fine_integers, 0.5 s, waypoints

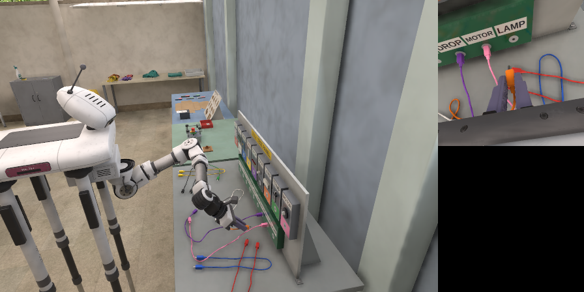R 698 -363 116, 70 -13 -71, -18 -98 0, 13. Base. Camera 375 -1157 879, 26 87 -42, 95 -30 -4
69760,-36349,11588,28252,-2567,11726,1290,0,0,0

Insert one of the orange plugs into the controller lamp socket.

75880,-39479,6984,28520,-1710,11924,0,-8,3,1
